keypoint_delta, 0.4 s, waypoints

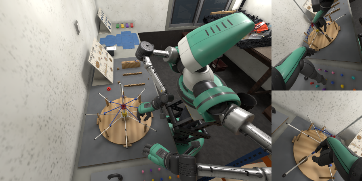R 27 690 408, -10 99 -7, -99 -9 13, 5, tips 15 33 124, 15 62 126, 7 44 74, -10 41 66, -21 39 60. L 91 649 181, 0 100 -1, 68 -1 -73, 96, tips 15 12 123, 21 -106 124, 4 -106 125, -12 -107 122, -28 -104 102. Base. Camera 826, -1 73 69, 100 2 0

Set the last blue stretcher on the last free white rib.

R498492503495499501504500501t500500500i500498500m499500500l501500499 L500500500 B500500500
